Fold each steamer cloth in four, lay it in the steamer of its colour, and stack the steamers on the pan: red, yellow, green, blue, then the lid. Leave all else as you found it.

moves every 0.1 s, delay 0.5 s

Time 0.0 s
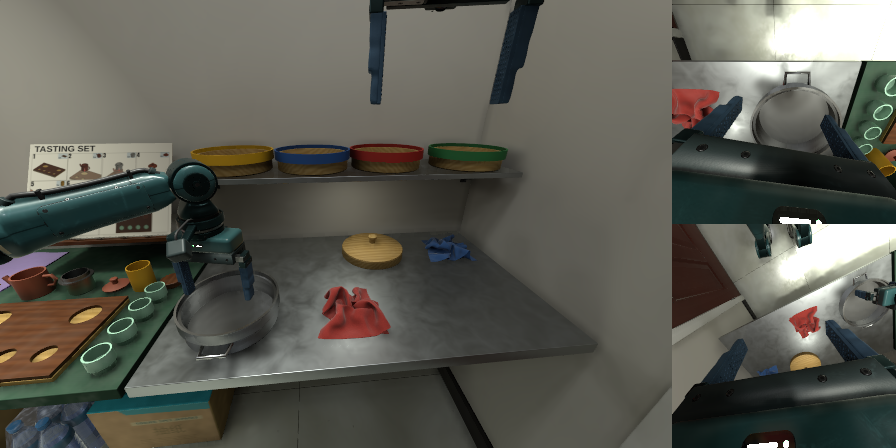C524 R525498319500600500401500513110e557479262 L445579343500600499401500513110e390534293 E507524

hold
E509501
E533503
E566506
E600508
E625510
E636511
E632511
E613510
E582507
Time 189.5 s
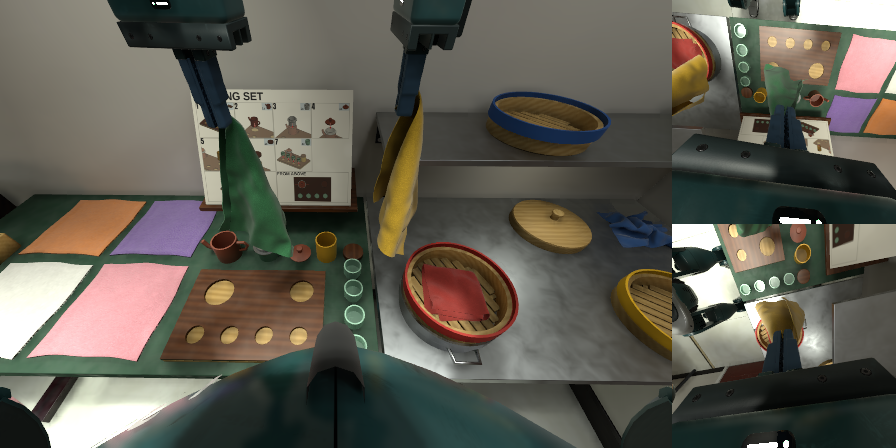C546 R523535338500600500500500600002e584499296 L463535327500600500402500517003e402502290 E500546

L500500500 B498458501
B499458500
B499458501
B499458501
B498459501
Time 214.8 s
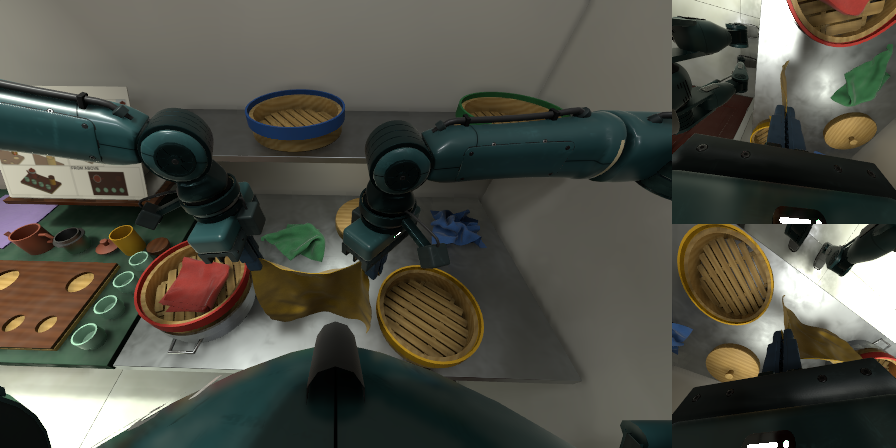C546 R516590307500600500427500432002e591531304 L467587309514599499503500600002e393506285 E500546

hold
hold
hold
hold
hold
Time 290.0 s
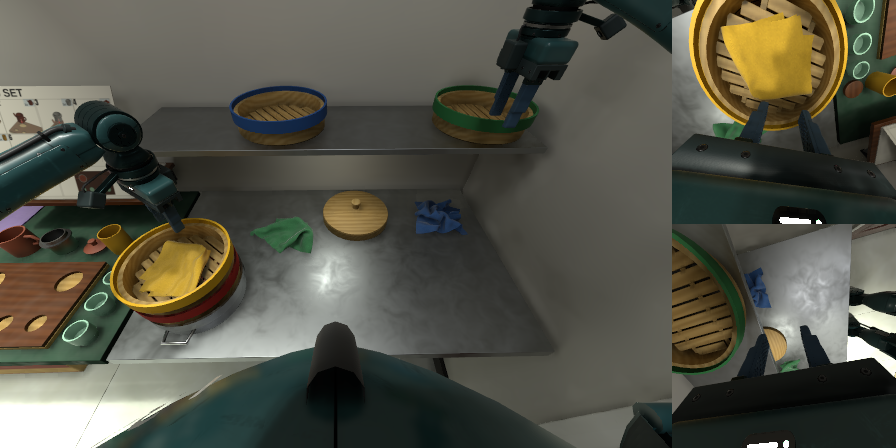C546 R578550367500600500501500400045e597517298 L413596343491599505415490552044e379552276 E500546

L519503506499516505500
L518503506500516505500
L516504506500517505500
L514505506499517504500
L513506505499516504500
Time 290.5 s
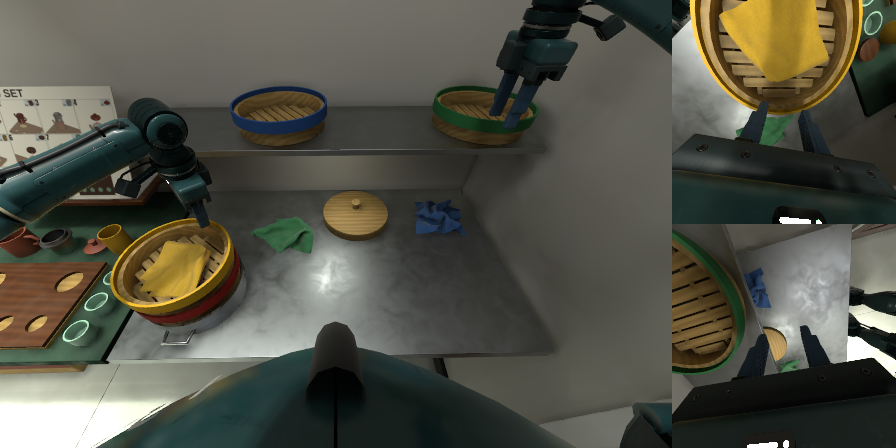C546 R578550367500600500501500400045e597518298 L424596347486599507433486573044e387552286 E500546

L510505503499512504500
L507504502500509503500
L503502501500505501500
hold
hold
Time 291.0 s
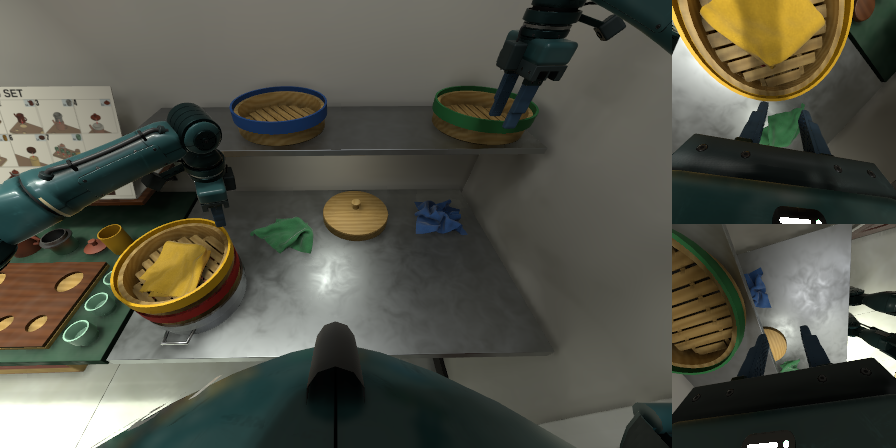C546 R578550367500600500501500400045e597518298 L434598350480597511459482589044e393553292 E500546

hold
L500500498 B502500500
L500500495 B505500500
L500500492 B508500500
L499501489 B511500500
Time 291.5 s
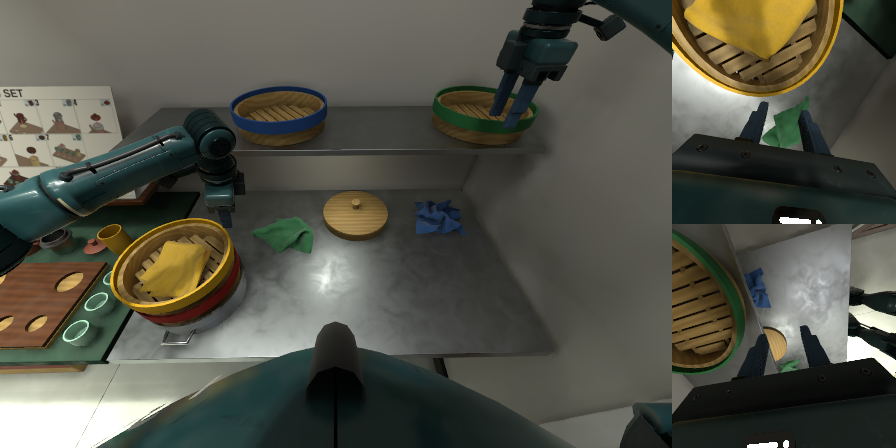C546 R578550367500600500501500400045e597518298 L437600352478597513476481595044e395553293 E500546

L499500487 B513500500
L500500486 B514500500
L500500486 B514500500
L500500486 B514500500
L500500489 B512500500
L500500492 B509500500
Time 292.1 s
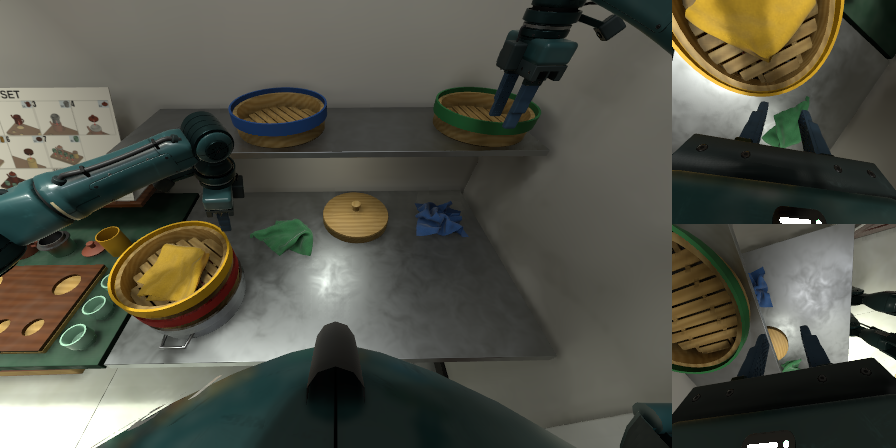C546 R578550367500600500501500400045e597518299 L437600349478597513476481595044e393553293 E500546

L500500494 B506500500
hold
hold
hold
hold
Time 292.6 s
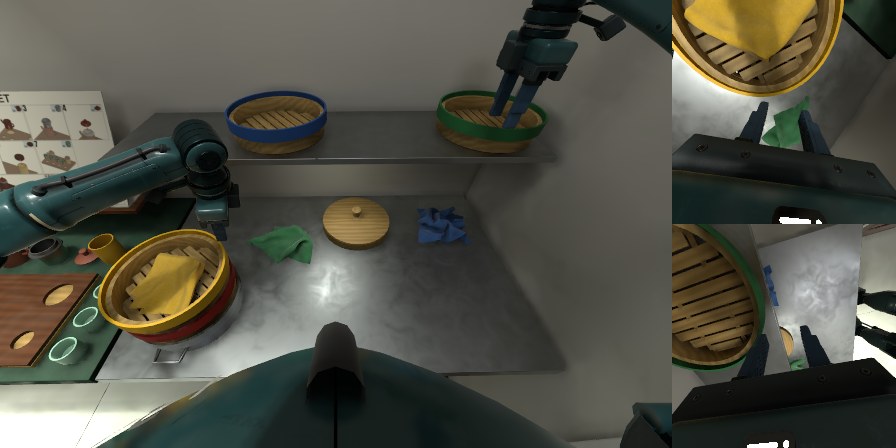C546 R579550367500600500501500400045e597518298 L437600342478597513476481595044e390554289 E500546

hold
hold
R502500501 L504504500500503502500
R504500502 L509508501499506503500
R506501504 L515514502498509505500
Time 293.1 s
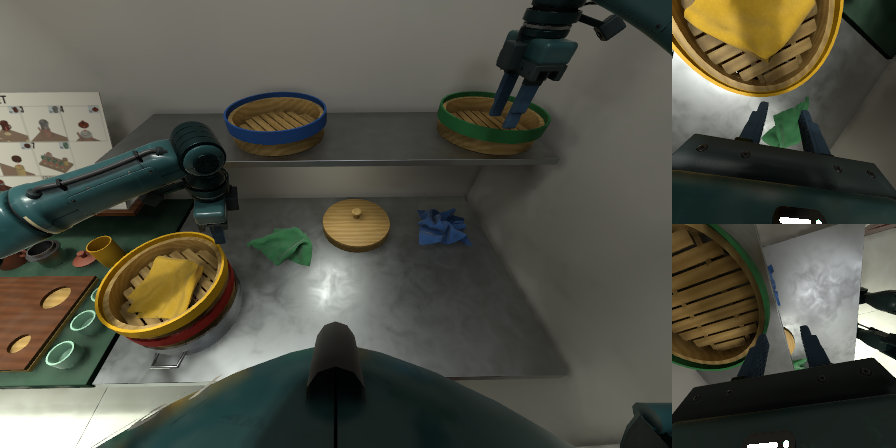C546 R578550367500600500501500400045e597518298 L437600340478597513475481595044e390554288 E500546

R507501504 L518518504498512507500
R508501505 L518520506499513508500
R509501504 L516519507499513508500
R508502504 L513520508498513508500
R508502504 L510521509498514508500
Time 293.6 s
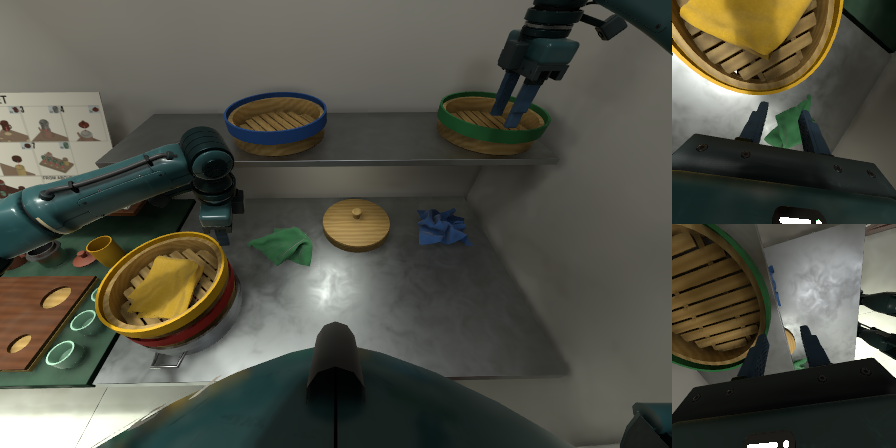C546 R580550368500600500501500400045e597518298 L440602340476596514481482596044e391555290 E500546

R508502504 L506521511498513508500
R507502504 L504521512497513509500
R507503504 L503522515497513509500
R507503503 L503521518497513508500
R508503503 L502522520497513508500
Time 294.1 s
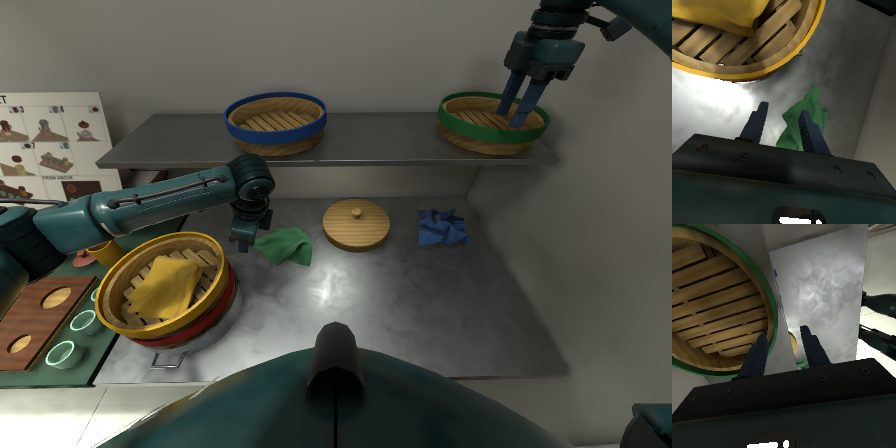C546 R584551370500600500501500400045e595518299 L448612344466592517507484599044e401558296 E500546

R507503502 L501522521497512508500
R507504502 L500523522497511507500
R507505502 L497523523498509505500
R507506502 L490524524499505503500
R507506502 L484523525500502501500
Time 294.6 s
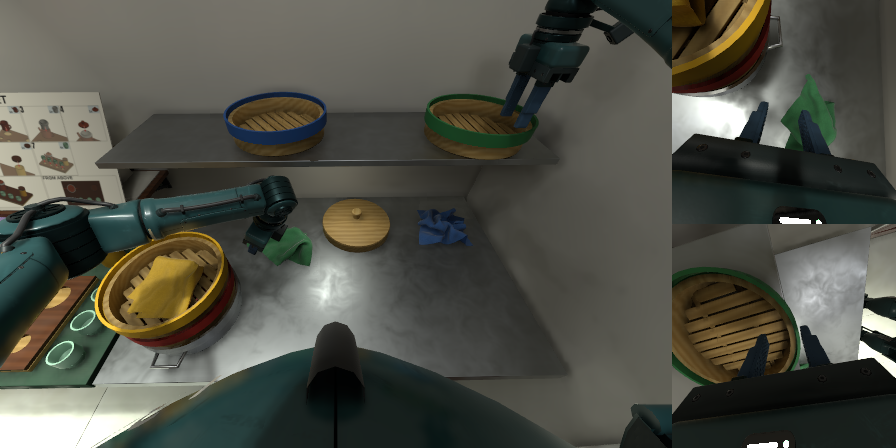C546 R587552372500600500501500400045e594518300 L450623352456587521532493595044e410561301 E500546

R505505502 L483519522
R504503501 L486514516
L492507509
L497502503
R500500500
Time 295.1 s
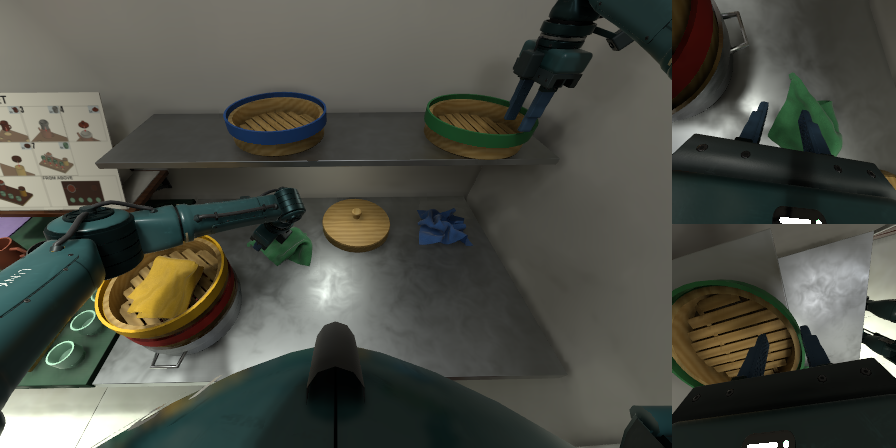C546 R591555373500600500501500400045e593519301 L447636364451584524546500589044e420565303 E500546

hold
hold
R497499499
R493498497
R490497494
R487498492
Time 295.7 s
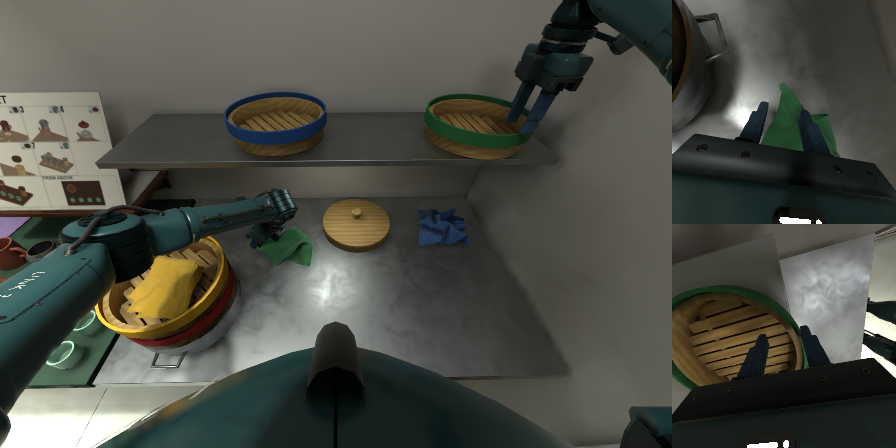C546 R593556374500600500501500400045e593520301 L442641369452584525546500589044e422567303 E500546

R486499492500500501500
R486501492
R488502493
R492503495
R496502498
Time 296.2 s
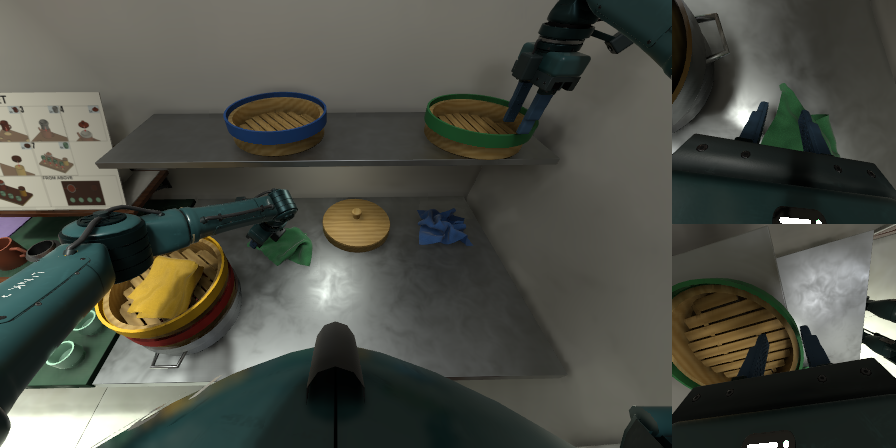C546 R590555372500600500501500400045e595520300 L442641369452584525546500589044e422567303 E500546

hold
hold
hold
R500501499
R500504500
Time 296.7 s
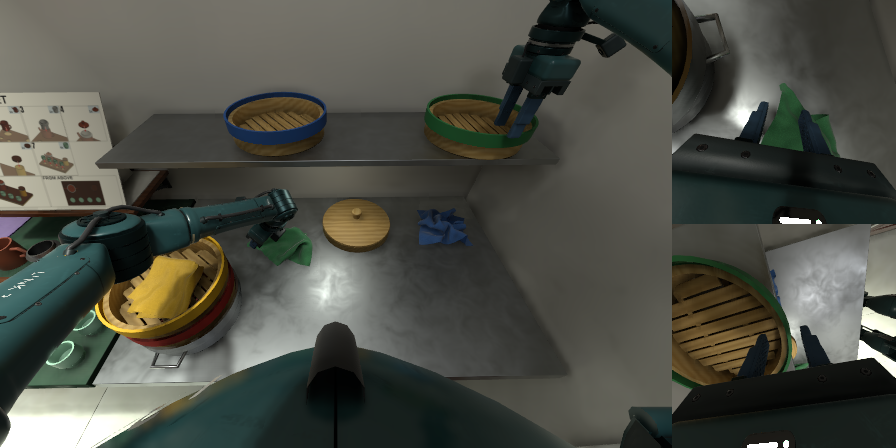C546 R584556369500600500501500400045e599521298 L442641369452584525546500589044e422567303 E500546

R500506500
R500506500e502499498
R500506500
R500505500
R500506500
R501506500
R501506500
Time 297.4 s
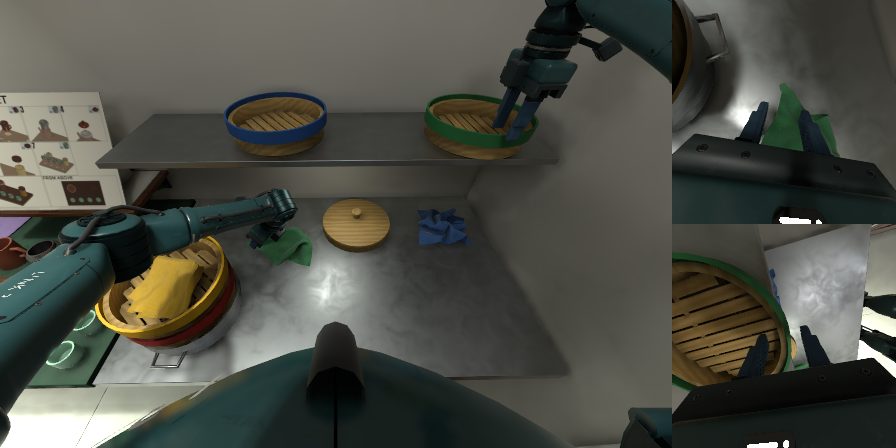C546 R583557369499600500501500400045e600522297 L442641369452584525546500589044e422567303 E500546

R500506500
R499506500500500499500
R500506500
R500506500
R500506500
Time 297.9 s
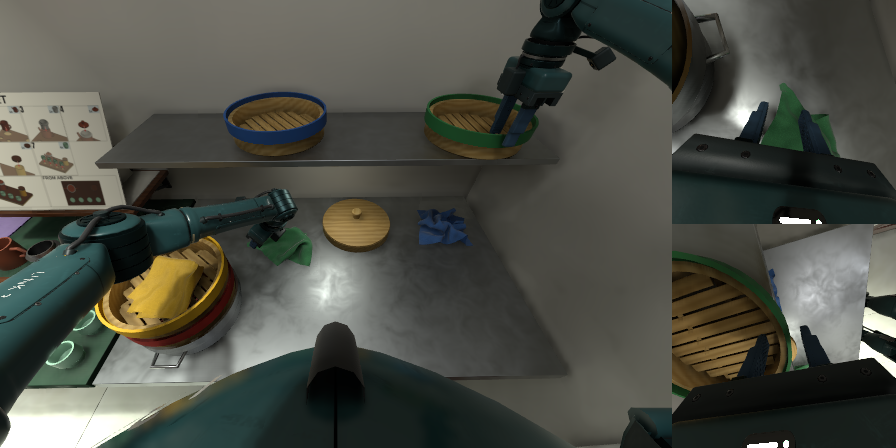C546 R584560369499600500501500400045e601522297 L442641369452584525546500589044e422567303 E500546

R500506500
R500506500
R500506500
R500505500
R500503500
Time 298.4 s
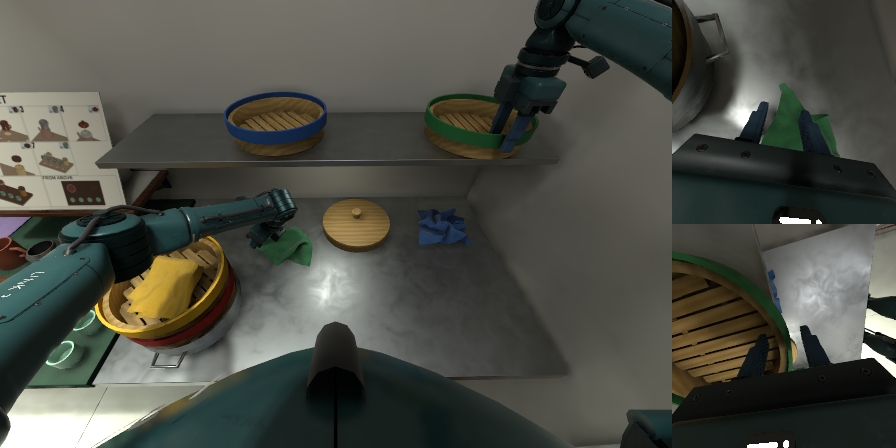C546 R584563369500600500501500400045e601524297 L442641369452584525546500589044e422567303 E500546

hold
hold
R500500499500500500460
R500500499500500500460
R500500500500500500460
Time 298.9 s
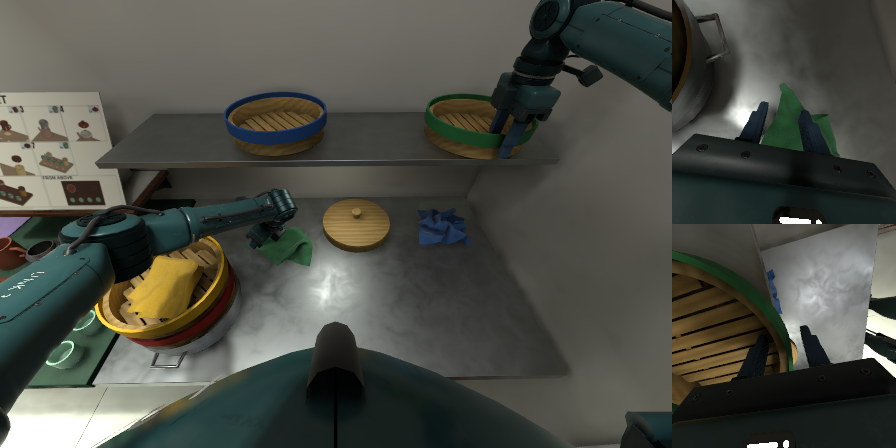C546 R584566369500600500501500400045e602525297 L442641369452584525546500589044e422567303 E500546

hold
hold
hold
hold
hold
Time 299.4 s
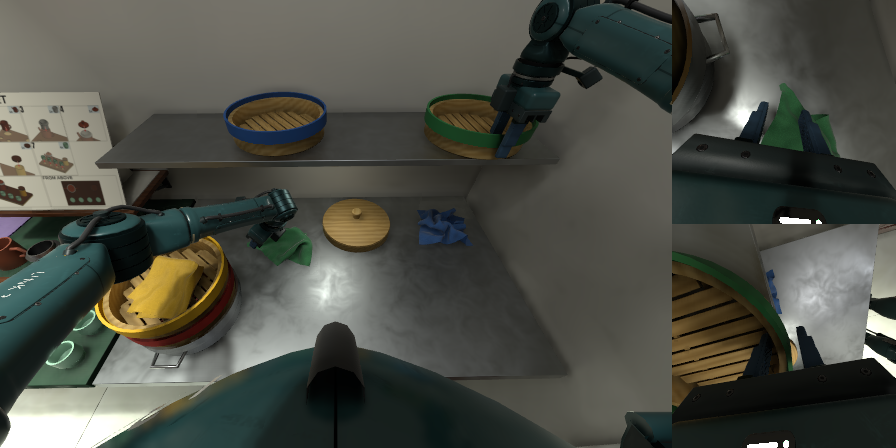C546 R584567368500600500501500400031e602525296 L442641369452584525546500589044e422567303 E500546

R499492497
R497485493499500500500
R492485487500504500500
R486490481501508500500
R479495475501510500500
R473496472501510501500e514497488
R468497470501510501500
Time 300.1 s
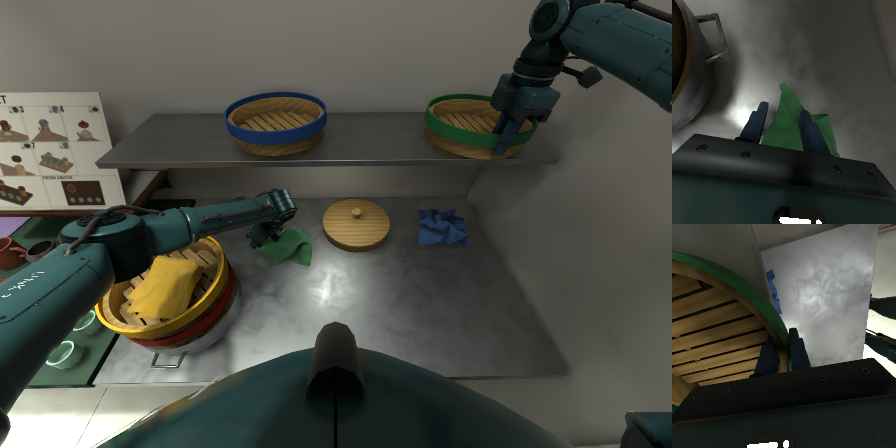C546 R583566368500600499501499400016e602525296 L442641369452584525546500589044e422567303 E500546

R465497469500510500500
R463498468500510500500
R464498469500510501500
R465499468501512501500
R467499468500513500500e499494499
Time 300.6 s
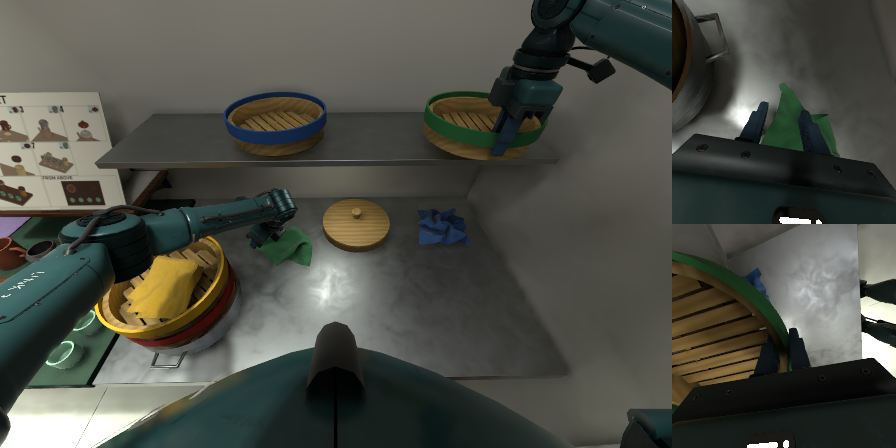C546 R577562359501600499490499401016e607524292 L442641369452584525546500589044e422567303 E500546

R467499468500513500500e496491501
R465500466500514500500
R465501466501514501500
R466501468501514501500
R467501472500514500500
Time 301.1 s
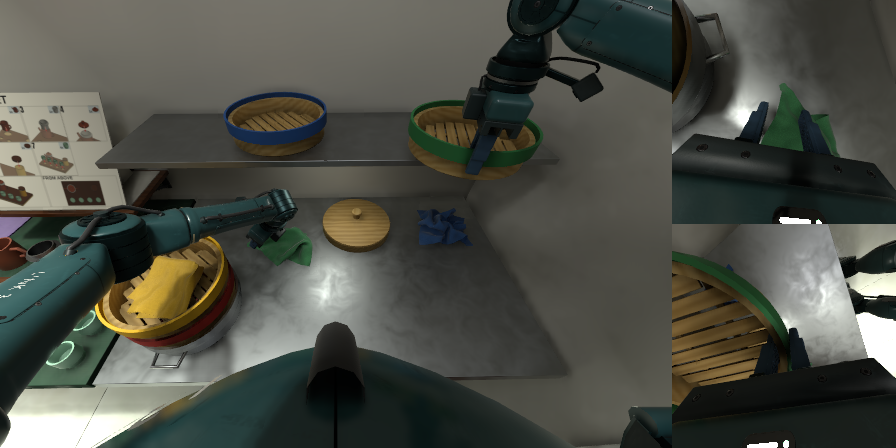C546 R557561341500600500469500405016e610523290 L442641369452584525546500589044e422567303 E500546

R469501476500514500500
R472502483500514500500
R476505490501514500500
R478513495500515500500e484496510
R479522497500516500500
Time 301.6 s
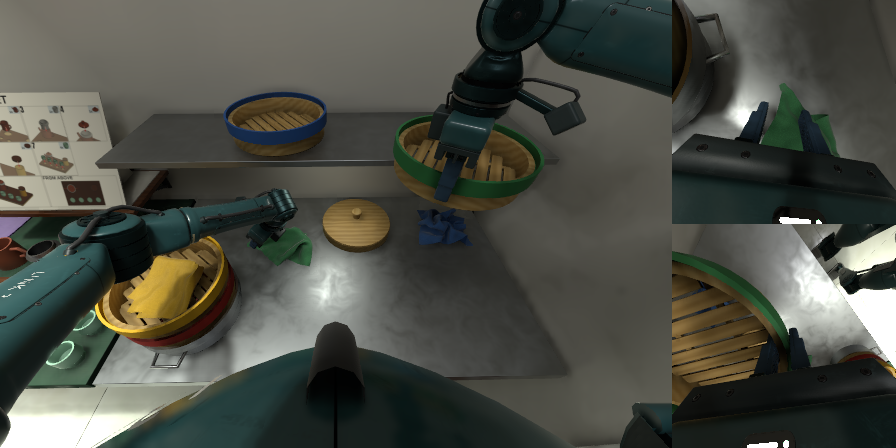C546 R540561323500600500446500416016e607520291 L442641369452584525546500589044e422567303 E500546

R481532498501516500500
R483539498501516500500
R486543498500516500500
R489544498500516499500
R494543499501515499500e492515507
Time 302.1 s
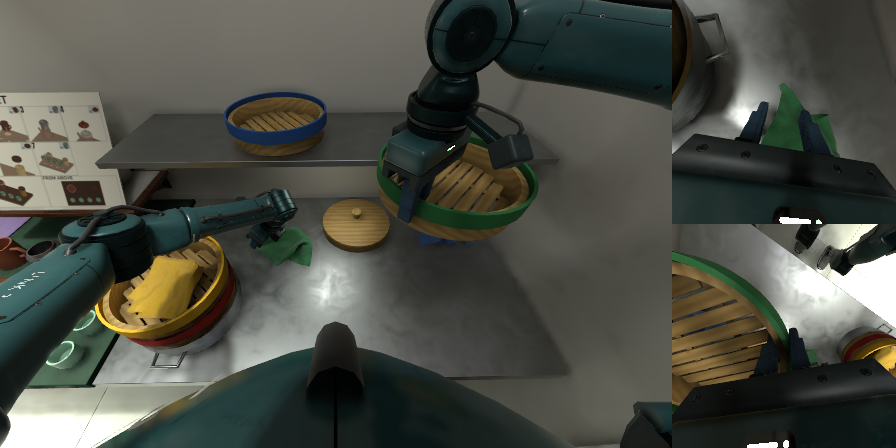C546 R527563315500600499428500431016e599517297 L442641369452584525546500589044e422567303 E500546

R498540500501513499500e495514505
R501539500500511500500e496518504
R502540500500510500500e498519503
R503541499500510499500
R503541499501510499500
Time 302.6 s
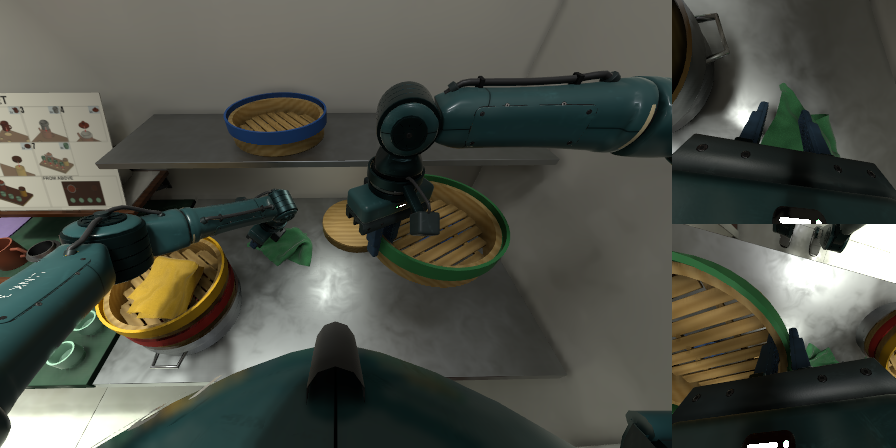C546 R518585314500600499409499458016e592525302 L442641369452584525546500589044e422567303 E500546

R503540500501510499500
R503541500500510499500
R502540500500508499500
R503541500500507499500e494520501
R503540499500505499500e494521500
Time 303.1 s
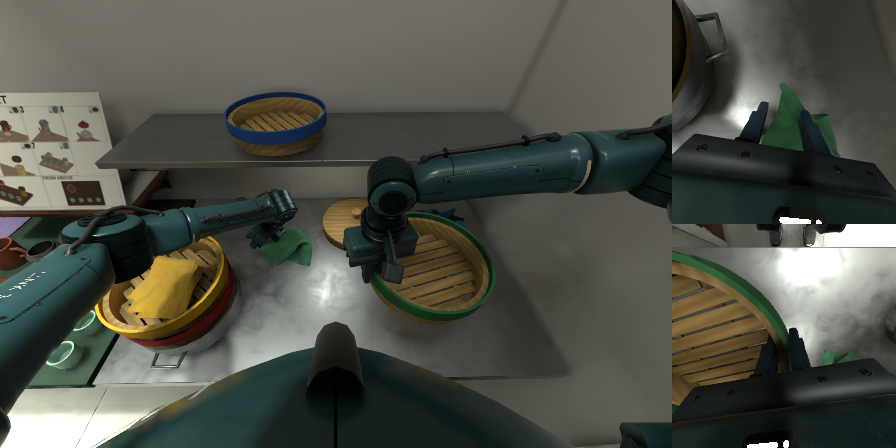C546 R517604314499600499403499476016e591534304 L442641369452584525546500589044e422567303 E500546

R503539499500504499500e493520500
R502532499501503499500
R501523500
R501512499
hold
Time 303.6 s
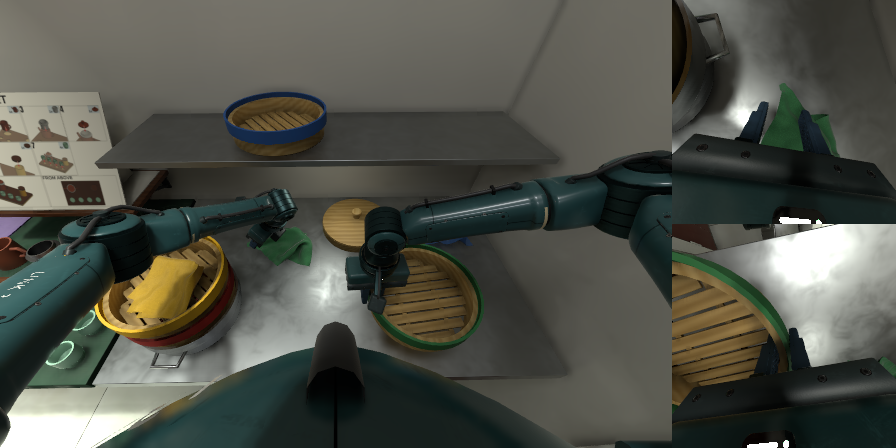C546 R519628314499600499400499494016e589546305 L442641369452584525546500589044e422567303 E500546

hold
hold
hold
hold
R500500501
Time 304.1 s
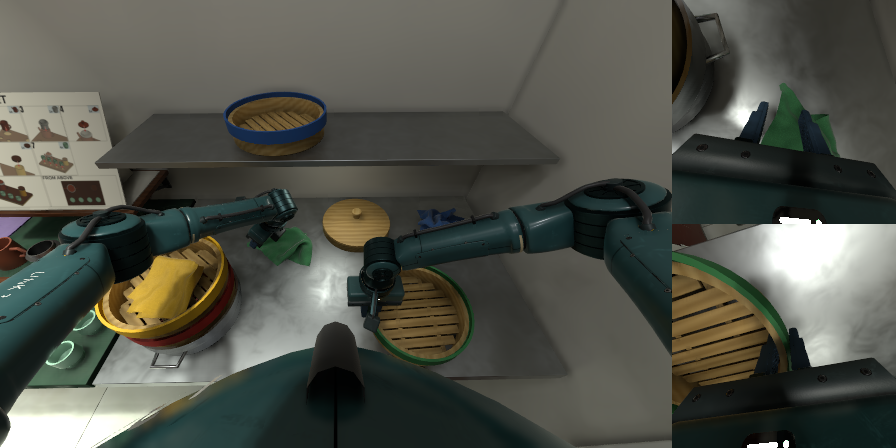C546 R520643314500600500400500498016e587554304 L442641369452584525546500589044e422567303 E500546

R500502501500501499500
R500503500
R500503500
R500503501
R500504501
R500504500
R500504500
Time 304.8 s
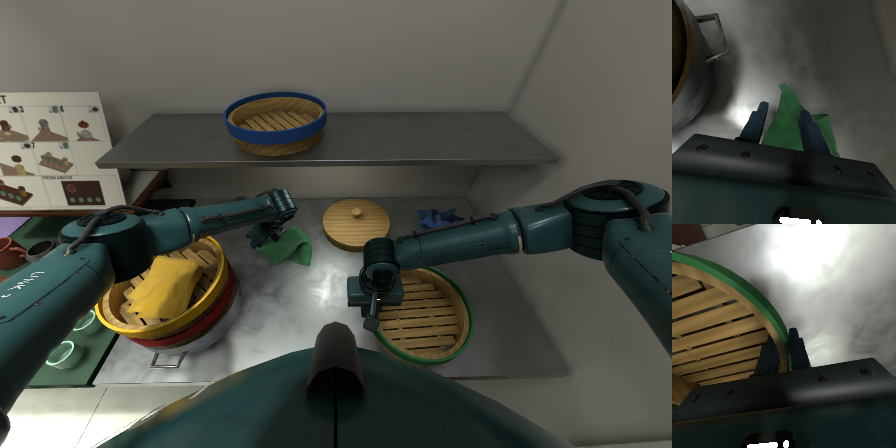C546 R520643314500600500400500499016e587555304 L442641369452584525546500589044e422567303 E500546

R500504500
R500503501
R500503501
R500504501
R500499500
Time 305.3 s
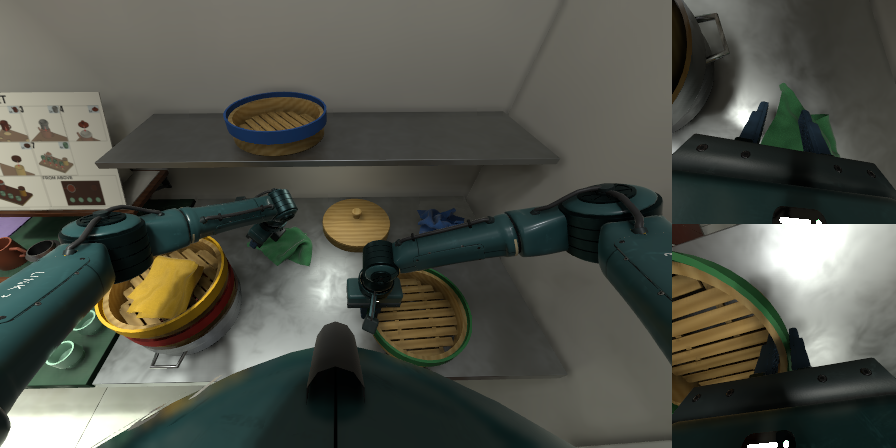C546 R519645314500600500400500499016e586556304 L442641369452584525546500589044e422567303 E500546

hold
hold
hold
hold
hold
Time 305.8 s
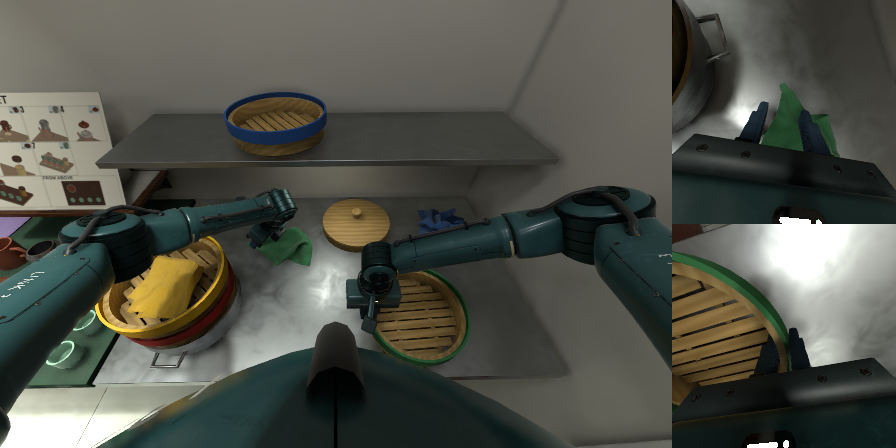C546 R519647314500600499400500499016e585557304 L442641369452584525546500589044e422567303 E500546

R500500500500500500505
R500501500500500500510
hold
R500501500500500500513
hold
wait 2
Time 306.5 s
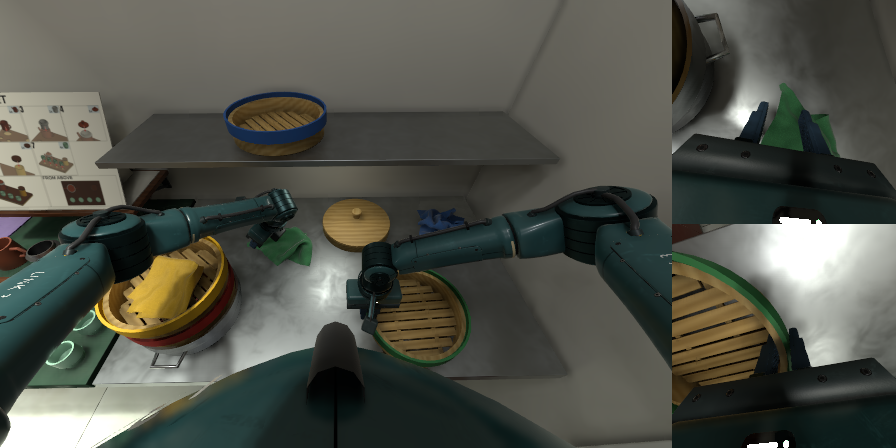C546 R519647314500600500400500499020e585557304 L442641369452584525546500589044e422567303 E500546

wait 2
R500492500 L499500501
R500482500500500501497 L498501502
R500470500501497501500 L496502502
R501463499501494500495 L495502502
R504461499500490500500 L494502503
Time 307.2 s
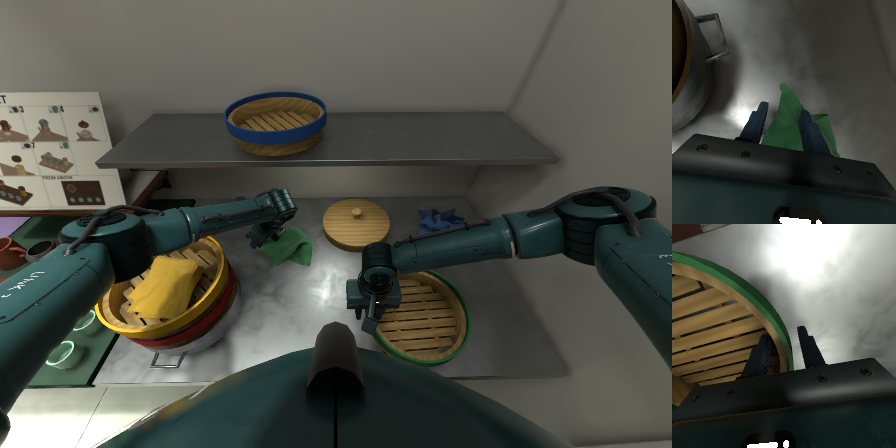C546 R519647314500600500400500499038e585557304 L442641369452584525546500589044e422567303 E500546

R505464497500486500500e511473499 L495503504
R506471497500484502500e511477497 L496504503
R504476498501484503500e515485494 L495503503
R504481498502486505500e515491492 L495503503
R504482498502486505500 L496503503
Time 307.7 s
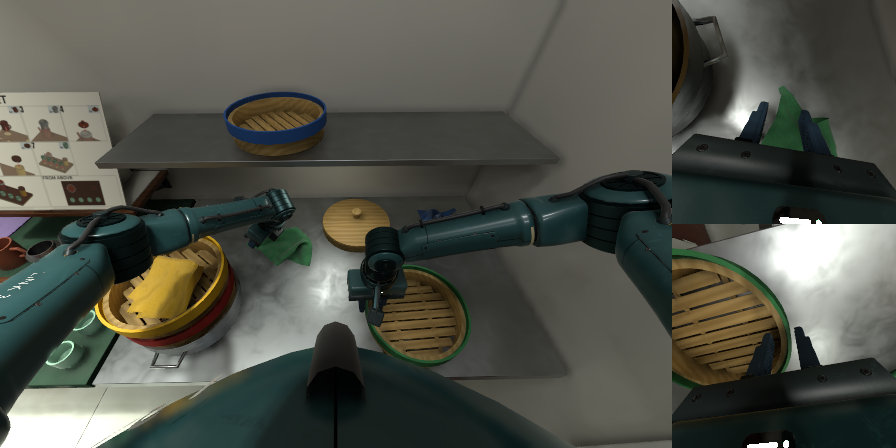C546 R520634314499600501400500493030e589551304 L441641370452584525546500589044e422567303 E500546

R504484498502485505500 L496504502
R503484498502485505497 L495503502
R504487497502485505500 L495504502
R504488498502485505500 L496504502
R504489498502485506500 L496505502
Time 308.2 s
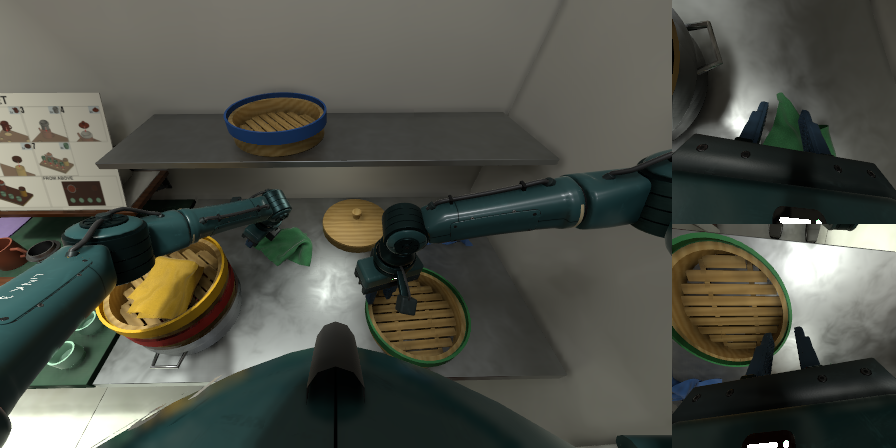C546 R522620313494600502406495467030e596541302 L438643372452584525546500589044e423567303 E500546

R503490498502485506500 L496505502
R503493497501485505500 L496505502
R503495498501486505500 L496504502
R503497499501489504500 L498504502
R502498499502491503500 L498503501
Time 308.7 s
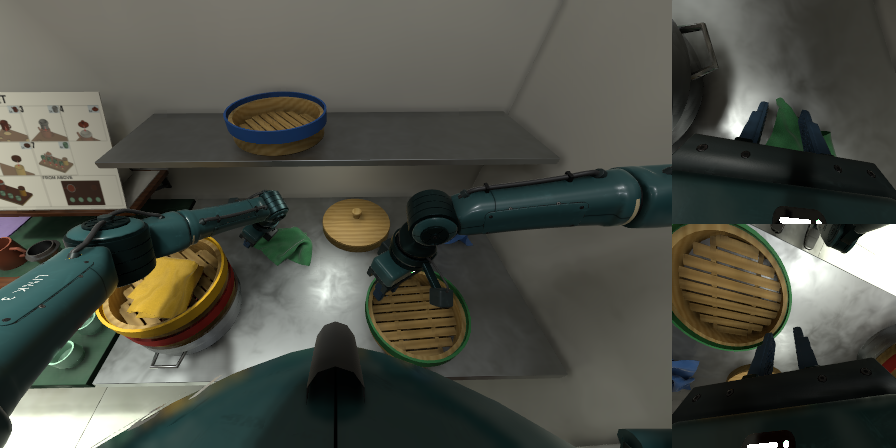C546 R524613311484599503419488442027e604538297 L436645373452584525546500589044e423568303 E500546

hold
R500500499
hold
hold
hold
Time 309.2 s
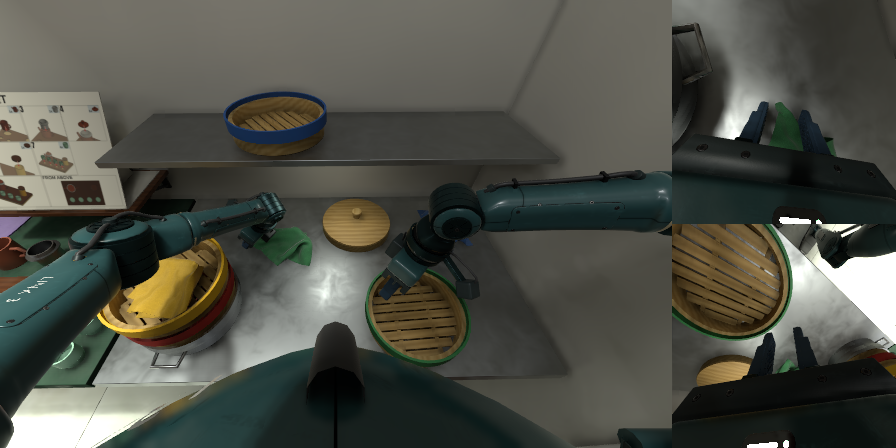C546 R526610311475597500436484425027e610538291 L434647374452584525546500589044e424569303 E500546

L500501500
L500504501
L500506501
L500506500
L500505500
L501506500
L500506500
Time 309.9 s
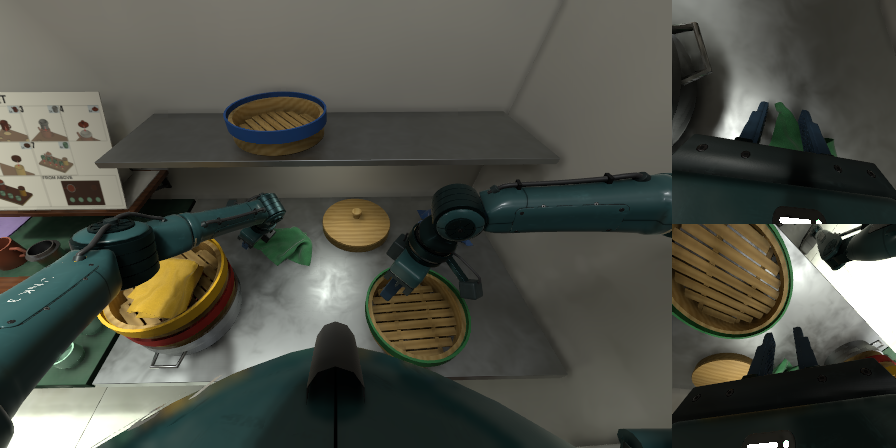C546 R526610310474597500438484423027e611538291 L434648374452584525546500589044e424570303 E500546

L500506500
L500500500
hold
hold
hold
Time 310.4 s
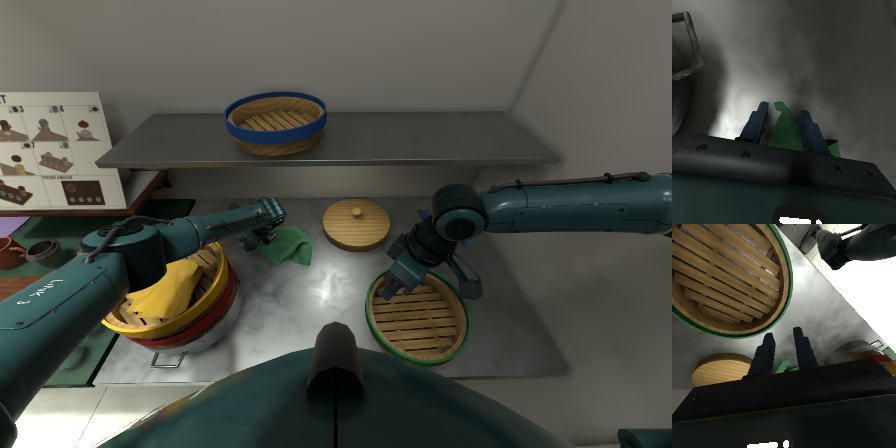C546 R526610310474597500438484423027e611538291 L434651374452584525546500589044e426571302 E500546

hold
hold
hold
L500501500
L500501500500500500492
hold
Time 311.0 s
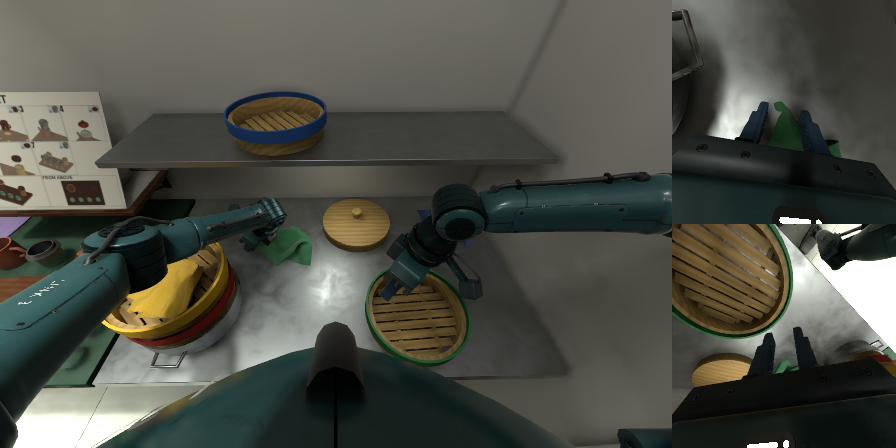C546 R526610310474597500438484423027e611538291 L434651374452584525546500589044e426572302 E500546

hold
L500502500
L500502500499500500491
hold
L499502499
hold
L499502499500500500490
hold
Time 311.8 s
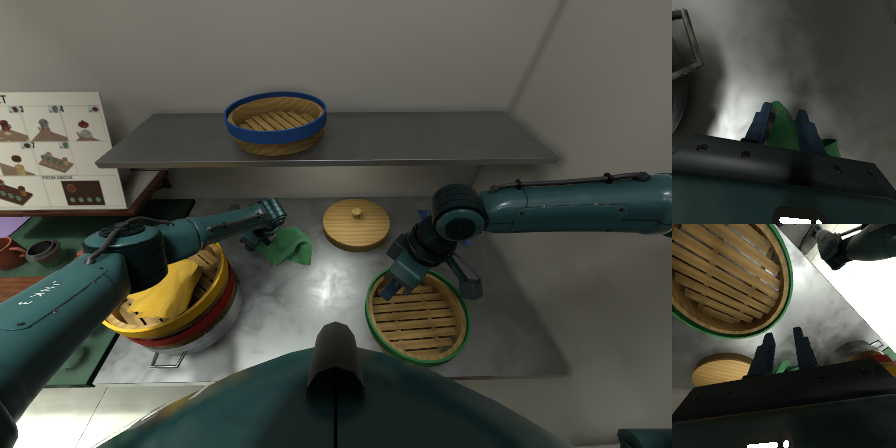C546 R526610310474597501438484423027e611538291 L434651374452584525546500589036e426572302 E500546

hold
hold
L499502500499500500492
L499502500499500500492
L499502500500500500495
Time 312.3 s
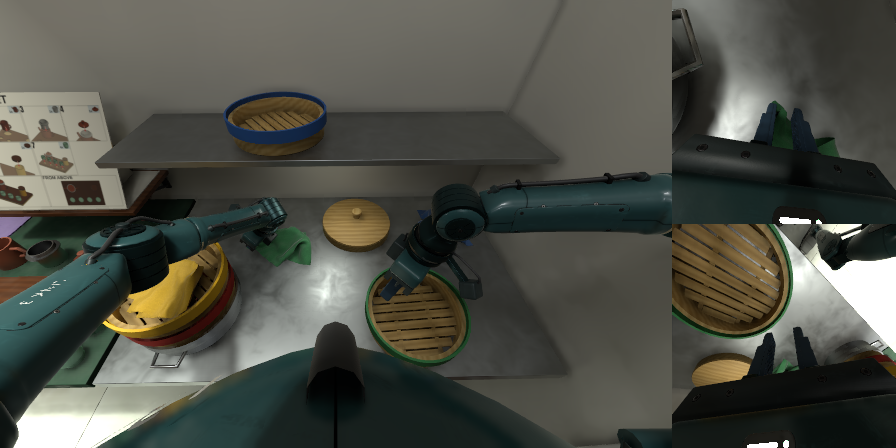C546 R526610310474597501438484423027e611538291 L434651374452584525546500589018e426572302 E500546

L499502499500500500495
hold
hold
hold
hold
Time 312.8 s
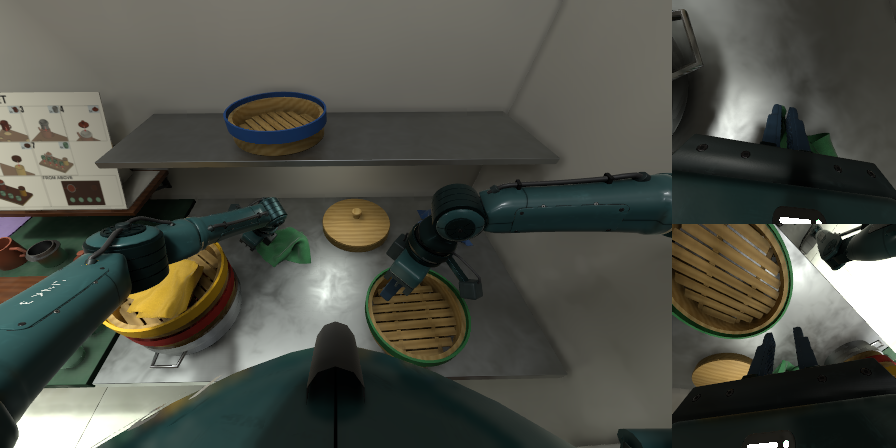C546 R526610310474597501438484423027e611538291 L434651374452584525546500589006e427572302 E500546

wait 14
L500502500
hold
hold
hold
hold
hold
hold
hold
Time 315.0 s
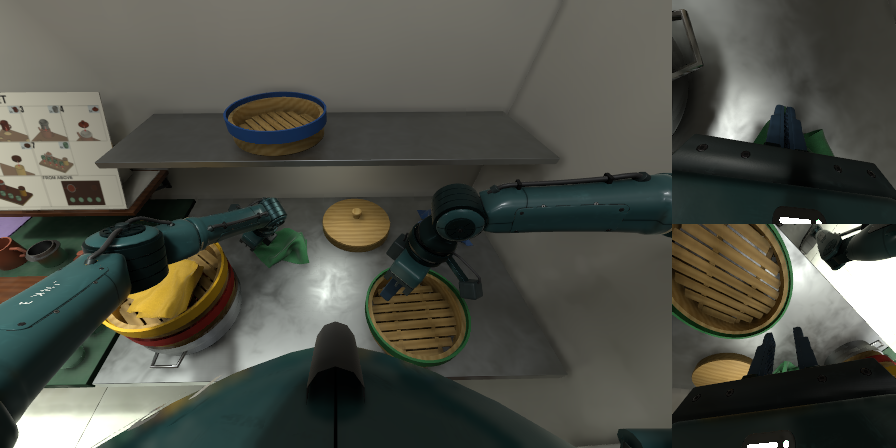C546 R526610310474597501438484423027e611538291 L434651374452584525546500589003e426572302 E500546

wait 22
L506496497
L513489493500499500500
L520480487501498499500
L525474482501497498500
L527472476502495495500
L529473472503493493500
L527473470503492492500
L525474470503492492500
L522474472503492492500
L518475475503491492500
